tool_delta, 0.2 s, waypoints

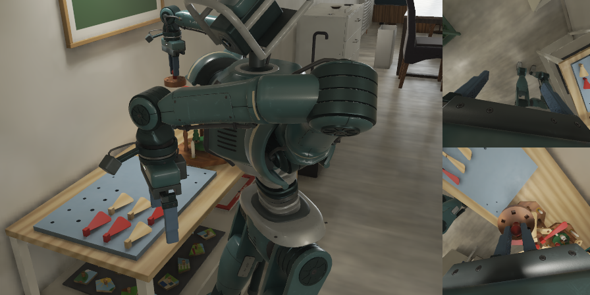R -188 456 1656, 0 100 0, -48 0 88, 21. L -116 455 680, 0 100 0, -35 0 94, 110. Base. Camera 1613, -1 42 91, 100 3 0

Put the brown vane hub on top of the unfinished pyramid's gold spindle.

R457536495500498476479 L500500500
